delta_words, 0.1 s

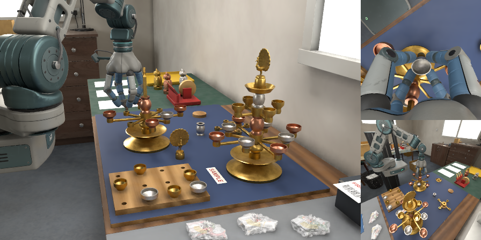R -177 312 1083, 0 100 0, 86 0 51, 34, tips 0 -25 158, 27 0 157, 0 28 158, -27 0 157. Base. Camera 460, 0 33 94, 100 0 0

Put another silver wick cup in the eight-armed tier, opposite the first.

R left 1 down 14 tipaway 0 close 15t500510496i488502495m500485494r512502495 B500500500
